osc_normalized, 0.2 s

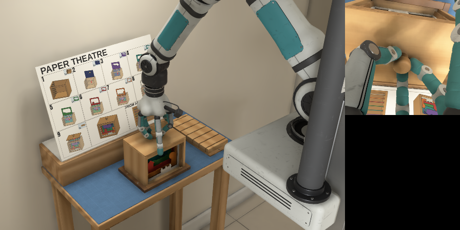R 533 153 947, 0 1 -100, 68 73 1, 15, tips 0 -16 146, 94 -30 144, 9 12 146, -9 12 146, -97 -31 142. Base. Camera -448 849 1757, 67 -53 -52, -61 -79 1

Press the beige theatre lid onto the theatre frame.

[0.000, 0.000, 0.000, 0.000, 0.000, 0.000, 1.00, 0.000, -0.010, 0.005, 0.000, 0.000, 0.000, 0.005, 0.012, 0.007, -0.007, 0.006, 0.007, 0.000, 0.000, 0.000, 0.000, 0.000, 0.000]
